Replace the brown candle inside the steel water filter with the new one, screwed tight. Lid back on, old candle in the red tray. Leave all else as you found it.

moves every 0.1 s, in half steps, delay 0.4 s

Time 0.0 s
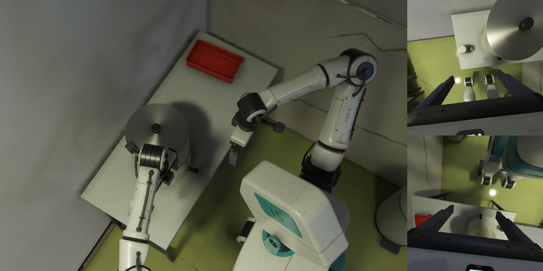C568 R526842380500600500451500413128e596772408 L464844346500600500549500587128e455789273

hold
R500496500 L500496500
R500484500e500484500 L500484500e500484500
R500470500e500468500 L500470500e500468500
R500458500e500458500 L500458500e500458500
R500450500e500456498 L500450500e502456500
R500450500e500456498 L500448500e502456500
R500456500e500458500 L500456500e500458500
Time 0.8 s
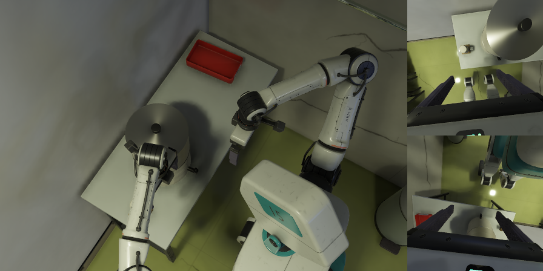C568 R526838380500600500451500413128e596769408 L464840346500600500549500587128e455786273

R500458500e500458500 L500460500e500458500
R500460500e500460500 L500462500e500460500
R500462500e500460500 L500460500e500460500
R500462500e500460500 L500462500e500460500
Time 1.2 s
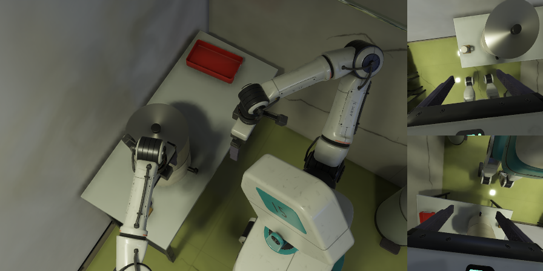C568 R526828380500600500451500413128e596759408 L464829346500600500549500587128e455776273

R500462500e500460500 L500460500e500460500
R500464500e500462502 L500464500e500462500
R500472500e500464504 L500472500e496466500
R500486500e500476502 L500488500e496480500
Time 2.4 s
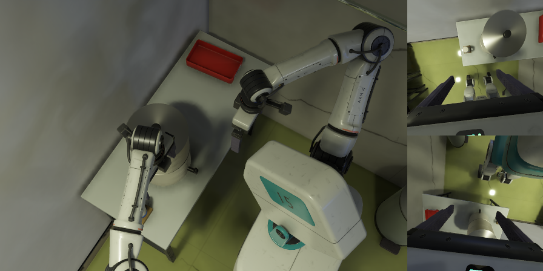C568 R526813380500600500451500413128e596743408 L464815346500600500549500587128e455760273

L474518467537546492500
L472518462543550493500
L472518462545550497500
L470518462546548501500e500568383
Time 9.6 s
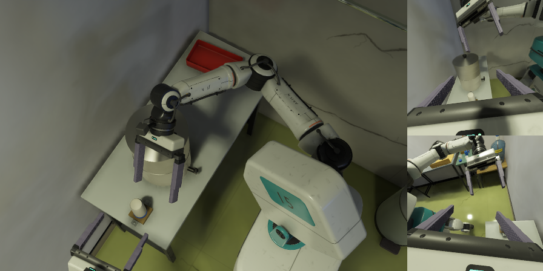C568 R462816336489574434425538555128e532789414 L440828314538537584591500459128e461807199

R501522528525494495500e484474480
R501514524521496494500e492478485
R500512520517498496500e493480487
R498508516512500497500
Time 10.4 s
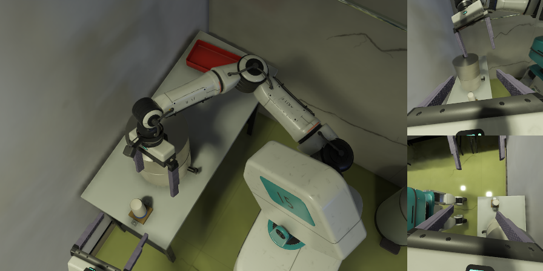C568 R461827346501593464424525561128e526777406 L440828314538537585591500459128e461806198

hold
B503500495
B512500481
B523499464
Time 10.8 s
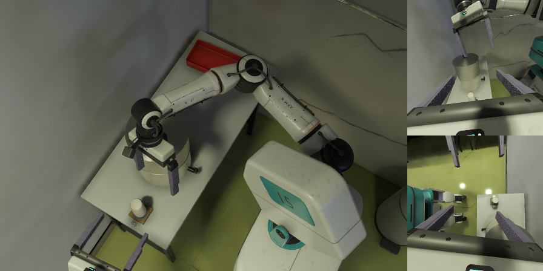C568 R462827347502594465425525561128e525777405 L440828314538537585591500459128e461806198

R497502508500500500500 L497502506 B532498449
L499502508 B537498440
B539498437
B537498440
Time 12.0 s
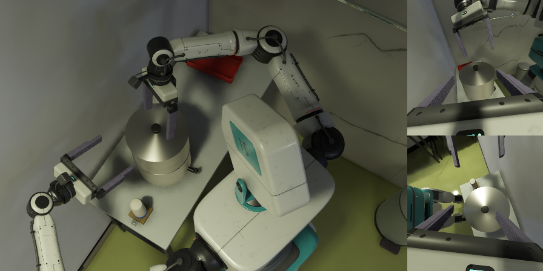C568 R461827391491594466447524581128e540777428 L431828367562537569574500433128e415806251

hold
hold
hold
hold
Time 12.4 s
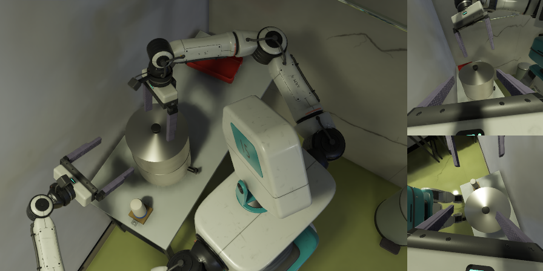C568 R461827391491594466446524581128e540777427 L431827367562537569574500433128e415806250

hold
hold
R500502500500500500460
R498510504506500499460
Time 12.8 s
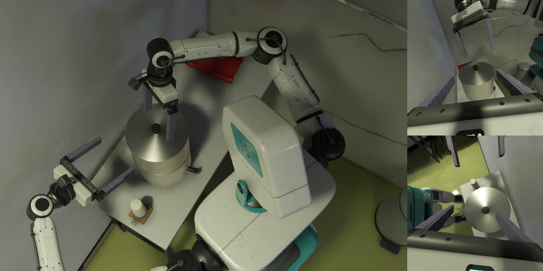C568 R461827391491594466446524581128e540777428 L430827367562537569574500433128e415806250

R493522507513502495460
R487538511525502493460
R484554516535502492460
R484564518535504492476
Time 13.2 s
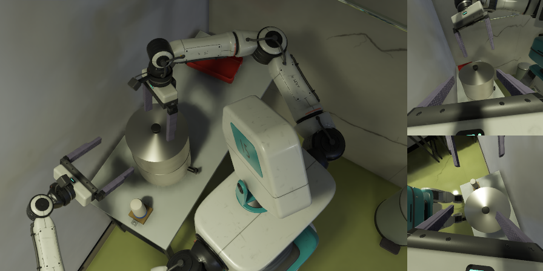C568 R461828391492594468447523581124e539777427 L431827367562537569574500433128e415806250

R484566516531504492500
R491558511521502494500
R495548505510500497500
R500532502504500500500
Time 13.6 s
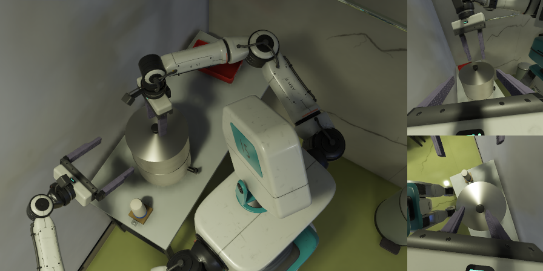C568 R458839394497599489449508586060e532775422 L430827367562537569574500433128e415806250

R500516500502500500460
R500506500500500500460
R500502500500500500461
R500500500
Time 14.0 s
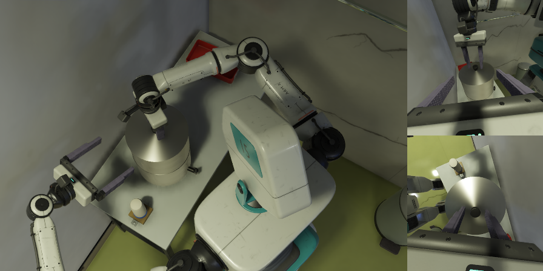C568 R457850396500600500450500587049e527778420 L431827367562537569574500433128e415806250

hold
hold
R500490500
R500480500
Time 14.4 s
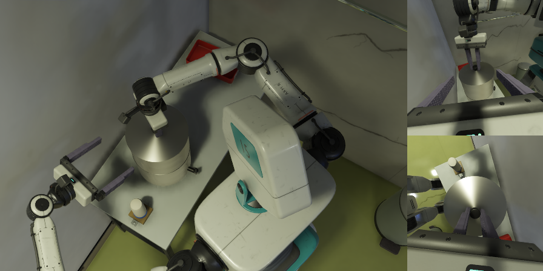C568 R456850396500600500450500587030e527778420 L430827367562537569574500433128e415806250

R504464504
R509452511
R521456529
R535470546
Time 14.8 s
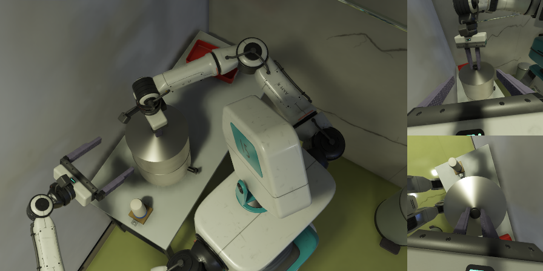C568 R456848396500600500450500587030e527777420 L430828367562537569574500433128e415806250

R551484564
R561492578
R565498584
R565500584e573500531
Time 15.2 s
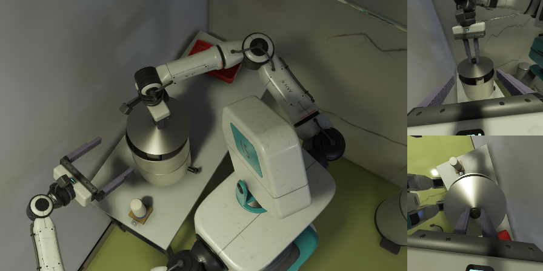C568 R461840402500600500450500587030e533773423 L430827367562537569574500433128e415806250

R567500584
R565500584
R561506580
R556516571
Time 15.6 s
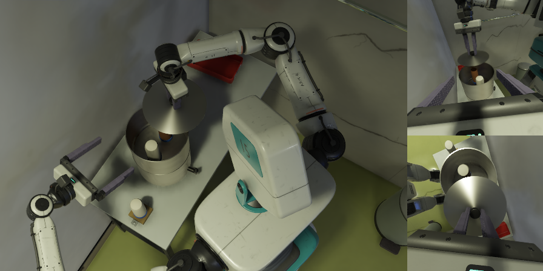C568 R475839420500600500450500587030e549774431 L430828367562537569574500433128e415806250

R546530558
R535548544
R523568529
R510584515
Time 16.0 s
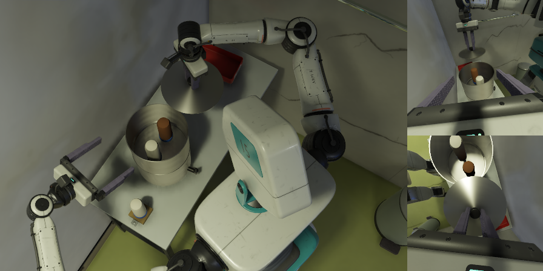C568 R488840437500600500450500587030e563777435 L430827367562537569574500433128e415806250

R502596504e502532504
R498604498
R496606496
R496606496
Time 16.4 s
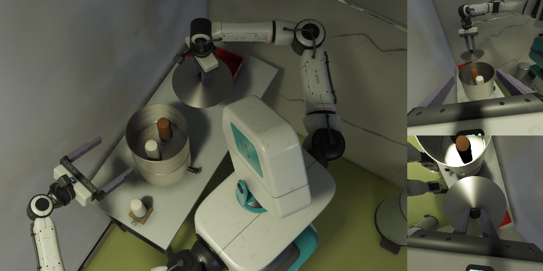C568 R494857444500600500450500587030e568784437 L430827367562537569574500433128e415806250

R498604498
R498604498
R498602496
R498596498
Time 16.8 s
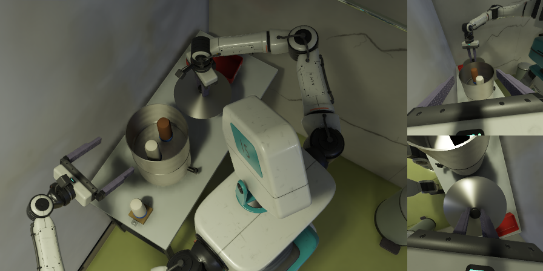C568 R493878443501600500450500587030e566793438 L430827367562537569574500433128e415806250

R498586500
R500578500e483538490
R500564500e485530490
R500552500e485522492
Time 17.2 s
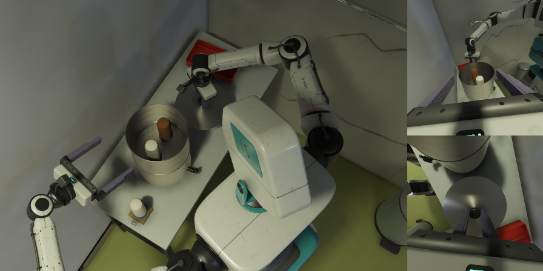C568 R493901443500600500450500587030e561804436 L430827367562537569574500433128e415806250

R500538500e491522493
R500528498e491516495
R500518500
R500512500
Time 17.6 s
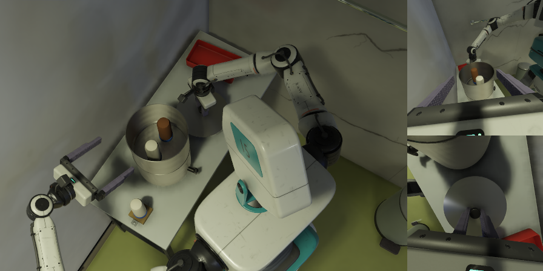C568 R493917443500600500450500587030e557811434 L430828367562537569574500433128e415806250

hold
hold
R502510500500500500540
hold
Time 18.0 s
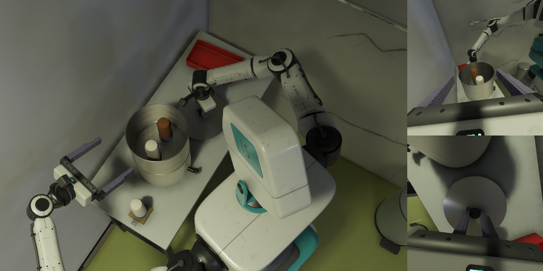C568 R493920443500600500450500587030e556813433 L431827366562537569574500433128e415806250

hold
hold
hold
hold
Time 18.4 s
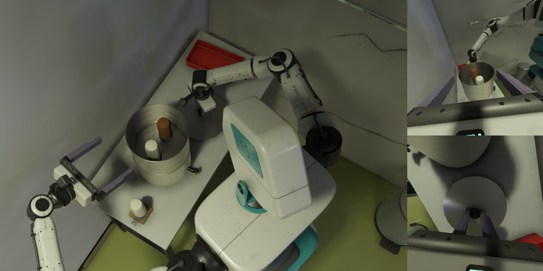C568 R493920443500600500450500587031e556813433 L431827366562537569574500433128e415806250

R500496500
R500482502
R500464500500504500500
R498440498500520500500
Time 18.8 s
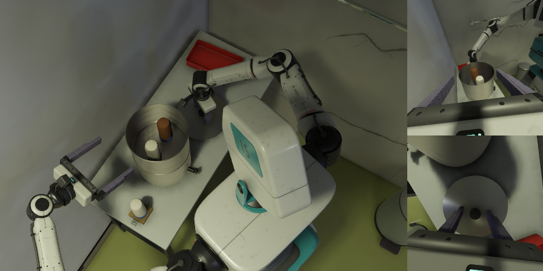C568 R493921443500600500450500587070e556814433 L431827367562537569574500433128e415806250

R496422496500536500500
R495412495500556500500
R495412493498572500500
R495410491498580500500 L504504504
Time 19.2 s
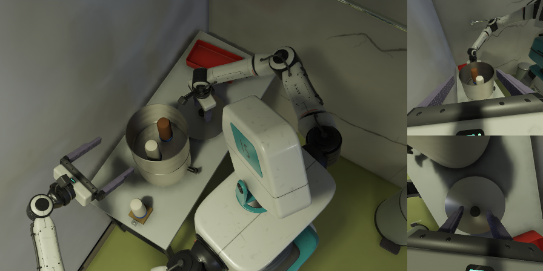C568 R493911442500600500459500591070e558810435 L430827367562537569574500433128e415806250

R493410489500582500500 L511512511
R489412487500582500500 L520522522
R486414482498582498500e494454499 L527530529e497508512
R482414478498582498500 L530536536e495516524
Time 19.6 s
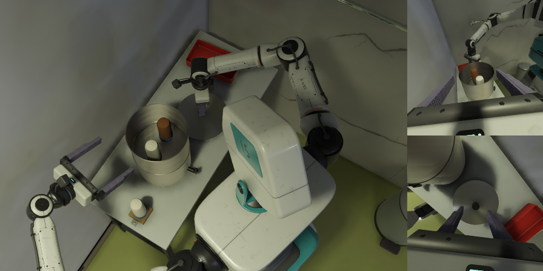C568 R492894441500600500504500600070e562800437 L431828367562537569574500433128e415806250

R479416473500582500500 L532538538
R477418469500582500500 L534540540
R476422467498582500500 L534540538
R470428462498582500500 L530540534
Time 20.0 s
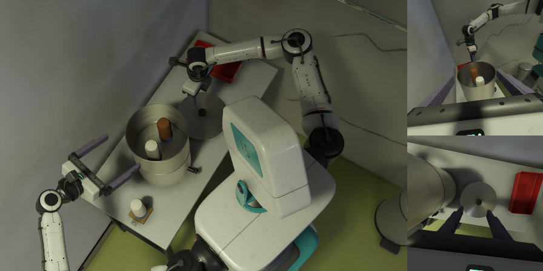C568 R489874437500600500562500579070e562791437 L436834373562537569574500433128e414809254

R466436460500582498500 L523540527
R461450455500582498500 L516538518
R455464450500582500500 L509538511
R450482446500582500500 L503536506
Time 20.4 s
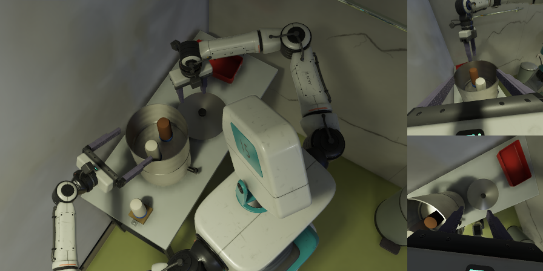C568 R483857430500600500596500528070e558783435 L443843381562537569574500433128e414815261

R446494441500582500500e443484473 L502532502
R445506439500578500500e439486469 L500528500
R446512443500572502500 L500524498
R459512457500554502500 L500528498
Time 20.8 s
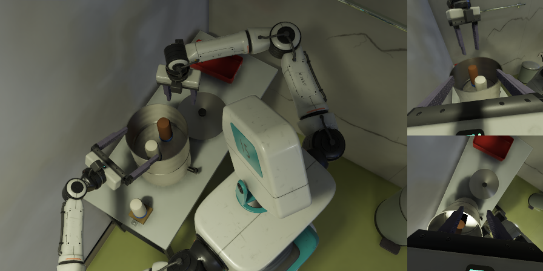C568 R473848419500600500594500467070e547777431 L446851384562537569574500433128e414819264

R473508475498534500500 L500532498
R485504490498516500500 L500532498496500504500
hold
hold
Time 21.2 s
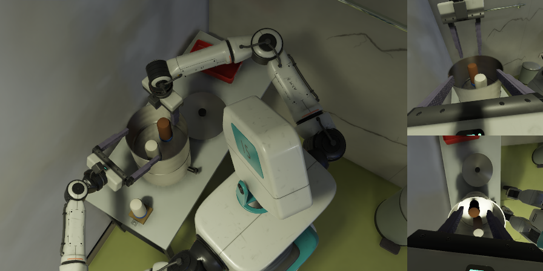C568 R463850407500600501566500425070e535775425 L446852384563535570574500433128e415821264

R500502502500500500500
hold
hold
R498500504
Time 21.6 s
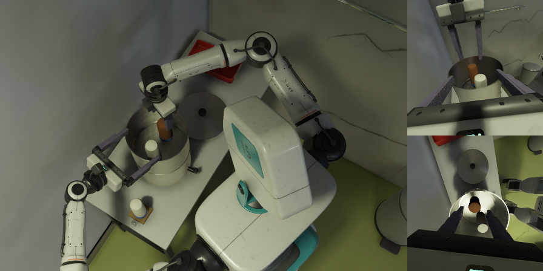C568 R461850406500600500560500420070e533776424 L446852384563534570574500433128e415821264

hold
R498512502500506500490
R496530504500516500500
R496548504500520500500
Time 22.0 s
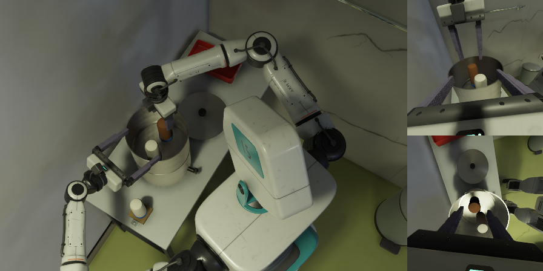C568 R461850406500600500560500420070e533775424 L446852384563534570574500433128e415821264

R496560504500518502500
R498558504498512502500
R498546504498506500500
R498532504
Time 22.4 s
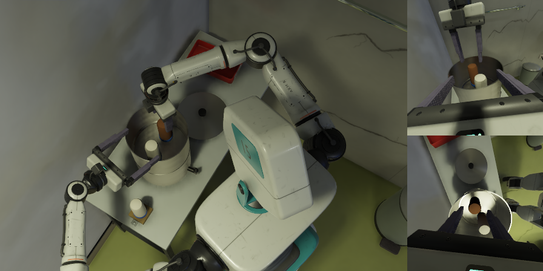C568 R461856406500600500552500415060e533778424 L446852384563534570574500433128e415821264

R498520502
hold
R498504502
R498502502500500500460
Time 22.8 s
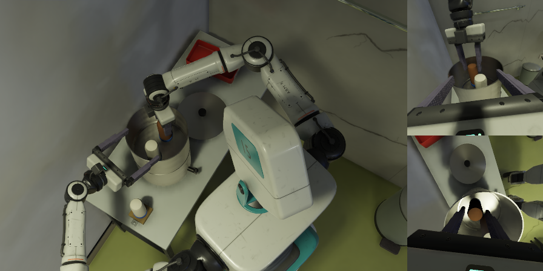C568 R461866406500600500547500412060e532783424 L446852384563534570574500433128e415821264

R498502502500500500460
R498502502500500500460
R498502502500500500460
R498502502500500500490
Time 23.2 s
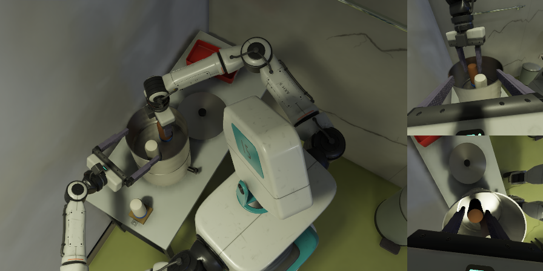C568 R461867406500600500547500412060e532783424 L446852384563534570574500433128e415821264

R498502502500500500490
R498502502500500500490
hold
hold
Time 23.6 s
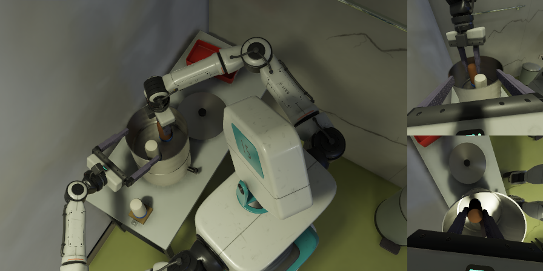C568 R461867406500600500547500412045e532783424 L446852384563534570574500433128e415821264

hold
hold
hold
hold
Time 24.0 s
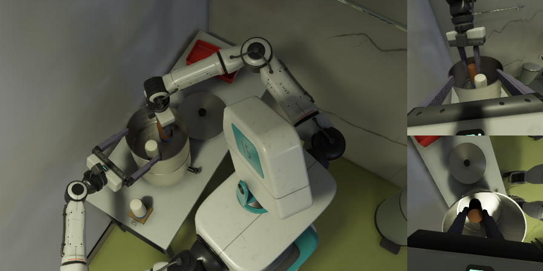C568 R461867406500600500547500412045e532783424 L446852384563534570574500433128e415821264

hold
R496502504
hold
hold
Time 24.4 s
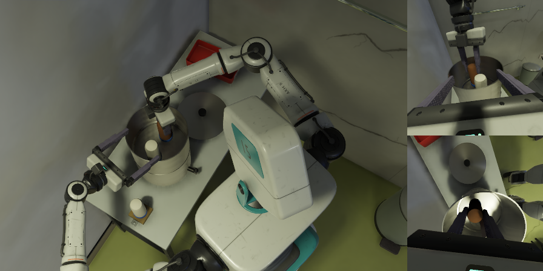C568 R461867406500600500547500412045e532783424 L446852384563534570574500433128e415821264

R496502504500484500500
R496500504500464500500
R496500504500428500500
R496500504500400500500
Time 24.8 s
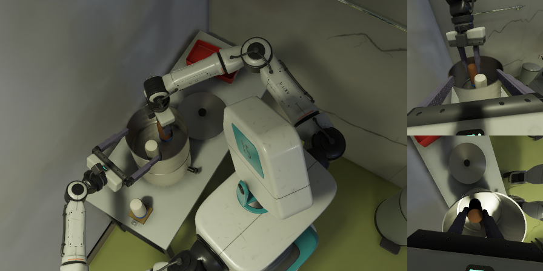C568 R461867406500600500547500412045e532783424 L446852384563534570574500433128e415821264

R496500504500388500500
R496500504500388500500
R496502504500390500500
R496502504500390500500
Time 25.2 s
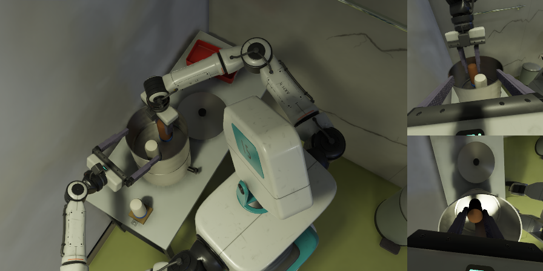C568 R461867406500600500581500441045e532785425 L446852384563534570574500433128e415821264

R496502504500390500500
R496502504500392500500
R496502504500392500500
R494502503500390500500
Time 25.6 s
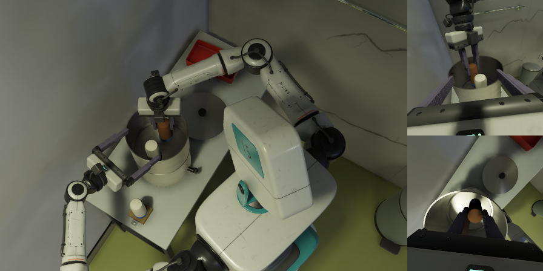C568 R461867406500600500598500519045e532787425 L446852384563534570574500433128e415821264

R494502503500390500500e496500498
R494502503500392500500 Le496492504
R494502503500392500500
R494502503500390500500
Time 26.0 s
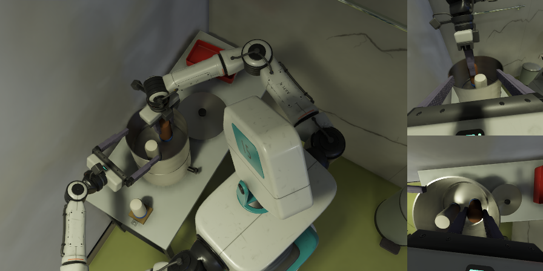C568 R461867406500600500553500585045e532789425 L446852384563534570574500433128e415821264

R494502503500390500500
R494504501500390500500
R494504501500392500500
R494504501500392500500
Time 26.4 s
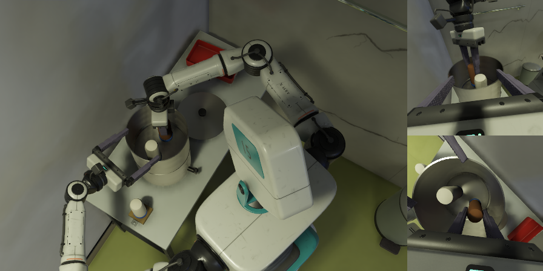C568 R461867406500600500475500597045e532789425 L446852384563534570574500433128e415820264

R494504501500390500500
R494504501500390500500
R494504501500390500500
R496504502500390500500
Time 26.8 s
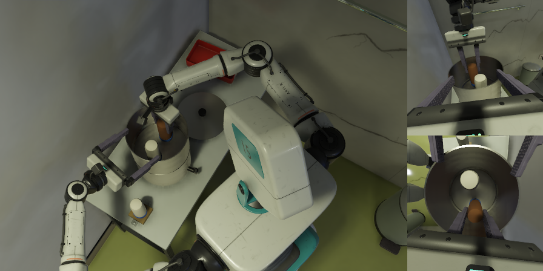C568 R461867406500600500408500540045e532790426 L446852384563534570574500433128e415820264

R496504502500392500500
R496504502500392500500e500500500
R496504502500390500500
R496504502500390500500
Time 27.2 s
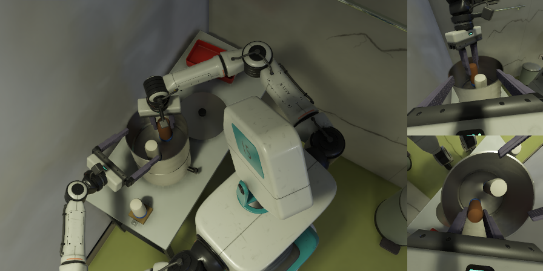C568 R461867406500600500405500470045e533791426 L446852384563534570574500433128e415820264

R496506502500392500500
R496504502500396500500
R496500502500422500500
R498494502500454500500
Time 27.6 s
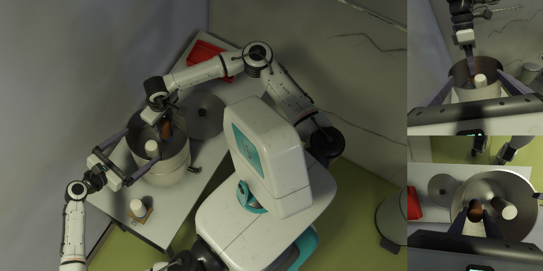C568 R461867406500600500456500410045e533792426 L446852384563534570574500433128e415820264

R498494502500478500500
hold
hold
R496498502500500500512
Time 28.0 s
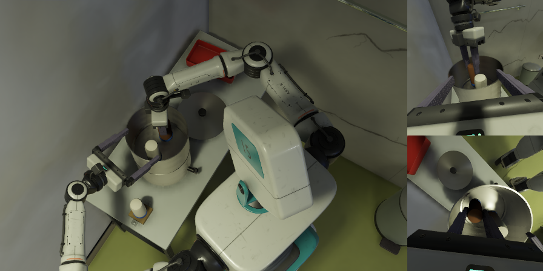C568 R461867406500600500512500401045e533792426 L446852384563534570574500433128e415820264

R496502502
hold
hold
hold
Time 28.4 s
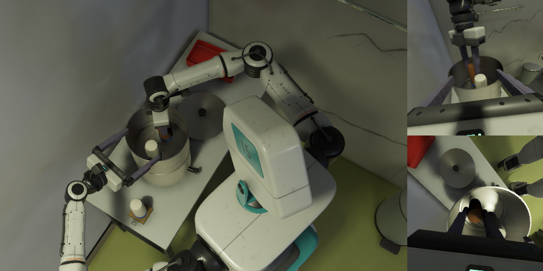C568 R461866406500600500515500401047e533792426 L446852384563534570574500433128e415820264

R500506502500504500500
R500504502500528500500
R500504504500556500500
R500502504498580500500
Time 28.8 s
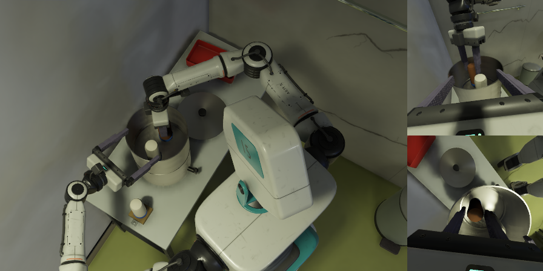C568 R460866406499600500515500401057e533792426 L446852384563534570574500433128e415820264

R500502502498598500500e500492500
R498502502500606498500
R496502502500608500500
R498504502498608500500
